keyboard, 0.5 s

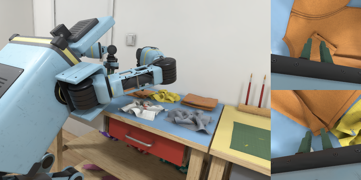R 48 224 975, 0 100 0, 91 0 41, 25. L -170 214 1212, 0 100 0, 86 0 -52, 22. Base. Camera 1058, 2 23 97, 100 -9 0

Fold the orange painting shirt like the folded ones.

R> a2 f2 s4 q21
